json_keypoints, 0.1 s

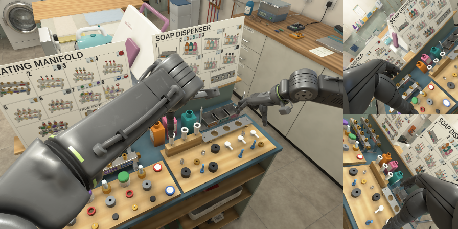R 543 -152 264, 0 0 -100, 87 50 0, 81, tips 13 -11 103, 20 89 104, 5 90 105, -9 34 55, -18 33 50. L 495 185 417, 0 0 -100, -100 0 0, 81, tips 13 10 103, 18 -89 104, 3 -90 105, -11 -90 102, -24 -88 86. Base. Camera 136 304 794, 67 -26 -69, -35 -94 1
{"right": {"points": [542.2, -151.9, 384.2, 499.0, -176.8, 264.0, 586.1, -126.3, 264.4], "thumb": [12.6, -10.6, 103.2], "index": [19.9, 88.9, 104.3], "middle": [5.3, 89.6, 105.3], "ring": [-8.6, 34.0, 55.5], "little": [-18.3, 32.5, 50.5]}, "left": {"points": [494.3, 184.5, 536.8, 444.3, 184.9, 416.7, 544.9, 184.9, 417.0], "thumb": [12.6, 10.4, 103.3], "index": [17.7, -89.0, 104.3], "middle": [3.3, -89.5, 105.3], "ring": [-10.5, -90.1, 102.1], "little": [-23.6, -87.9, 85.7]}, "base": [0.0, 0.0, 0.000]}

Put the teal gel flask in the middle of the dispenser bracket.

{"right": {"points": [546.8, -149.5, 382.2, 503.3, -174.6, 262.2, 590.3, -124.1, 262.3], "thumb": [12.5, -10.3, 103.3], "ring": [-8.6, 34.2, 55.4], "little": [-18.1, 32.4, 50.6]}, "left": {"points": [500.2, 187.2, 534.2, 449.9, 187.2, 414.3, 550.5, 187.3, 414.2]}, "base": [37.5, 11.7, 0.027]}
